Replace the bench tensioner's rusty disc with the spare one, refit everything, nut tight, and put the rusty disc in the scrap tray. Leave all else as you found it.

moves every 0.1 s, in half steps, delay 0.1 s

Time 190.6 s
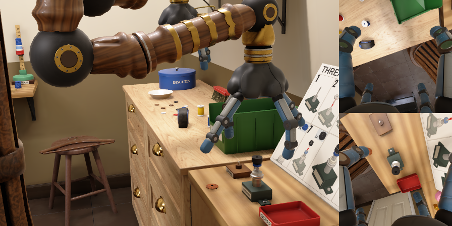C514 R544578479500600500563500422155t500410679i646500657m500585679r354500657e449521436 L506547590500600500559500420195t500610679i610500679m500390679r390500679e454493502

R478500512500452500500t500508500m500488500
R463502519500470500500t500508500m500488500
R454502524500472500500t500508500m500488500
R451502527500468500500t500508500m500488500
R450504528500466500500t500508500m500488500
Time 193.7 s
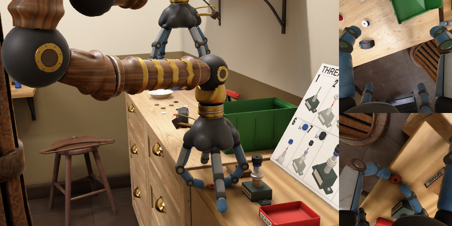C514 R520611493500600500600500505038t500471663i644500659m500529663r354500658e441520429 L506547590500600500559500420195t500610679i610500679m500390679r390500679e454493502

hold
Rt500505500i502500498m500495500
R499498501
Rt500505500m500495500
Rt500505500m500495500
Rt500505500m500495500
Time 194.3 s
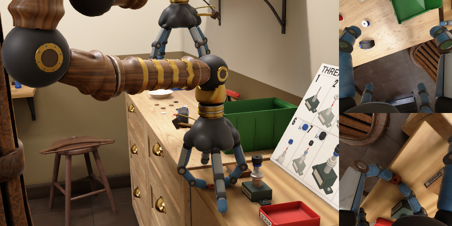C514 R520611493500600500600500505027t500477663i643500660m500524663r354500658e441520429 L506547590500600500559500420195t500610679i610500679m500390679r390500679e454493502

Rt500505500m500495500
Rt500505500m500495500
Rt500502498i502500498m500495497r501500501
Rt500505495i498500501m500491493r505500504
Rt500503496i497500503m500494495r506500505
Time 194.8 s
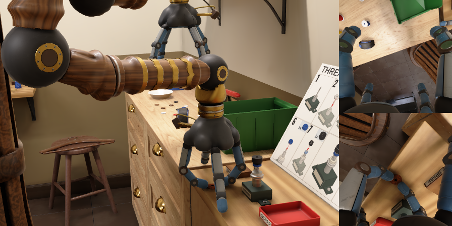C514 R520611493500600500600500505021t500480664i643500661m500521664r354500658e441519429 L506547590500600500559500420195t500610679i610500679m500390679r390500679e454493502

Ri498500502m500495496r505500504
R497498500500498500500r506500505
Rr506500504
R497498500500500500500
hold
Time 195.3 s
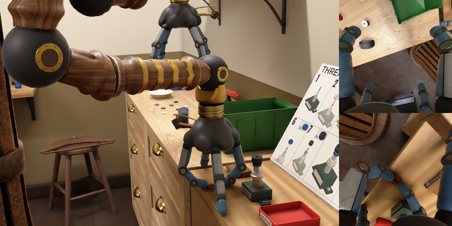C514 R520611493500600500600500505021t500480663i639500664m500521663r364500665e441520429 L506547590500600500559500420195t500610679i610500679m500390679r390500679e454493502

R499500501r502500502
hold
hold
R497488500
R497470500501498499500r500500499
